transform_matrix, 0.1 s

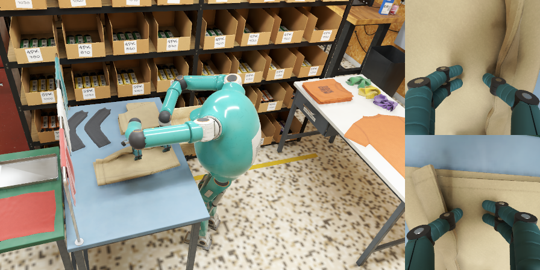R 314 100 830, 0 -1 -100, -78 63 0, 29, tips 0 -24 145, 12 23 147, -12 23 147. L 427 238 830, 0 1 -100, 75 -66 -1, 30, tips 0 24 145, 12 -23 147, -12 -23 146. Base. Camera -352 1499 2279, 22 -73 -65, -92 -37 10
right matrix: -0.626 -0.780 0.002 0.314 -0.780 0.626 -0.006 0.100 0.003 -0.005 -1.000 0.830; gripper: 0.029; thumb: 0.000 -0.024 0.145; index: 0.012 0.023 0.147; middle: -0.012 0.023 0.147
left matrix: 0.656 0.754 -0.002 0.427 0.754 -0.656 0.013 0.238 0.009 -0.010 -1.000 0.830; gripper: 0.030; thumb: 0.000 0.024 0.145; index: 0.012 -0.023 0.147; middle: -0.012 -0.023 0.146
base: 0.000 0.000 0.000

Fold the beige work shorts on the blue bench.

right matrix: -0.626 -0.780 -0.008 0.314 -0.780 0.626 -0.002 0.099 0.006 0.005 -1.000 0.823; thumb: 0.000 -0.024 0.146; index: 0.012 0.023 0.146; middle: -0.012 0.023 0.146
left matrix: 0.663 0.749 -0.002 0.426 0.749 -0.663 0.013 0.238 0.009 -0.010 -1.000 0.824; thumb: 0.000 0.025 0.145
